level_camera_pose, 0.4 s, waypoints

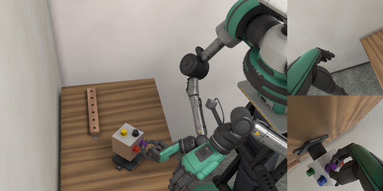R 17 1149 988, -84 -5 54, -50 42 -75, 13, tips 15 33 124, 24 63 125, 6 59 125, -10 43 56, -22 41 51. L 132 835 600, 0 100 1, 92 0 40, 96, tips 15 12 123, 21 -106 124, 4 -106 125, -13 -107 122, -28 -104 102. Base. Camera 2076, 0 67 75, 100 -1 0
R504787497416495554450542425013t500500500i500500500m500500500r500500500l500500500 L533709400500600501592500540096t500500500i500500500m500500500r500500500l500500500 B500500500

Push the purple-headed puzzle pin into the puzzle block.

R501787499416495554450542425000t500518494i499491497m500492496
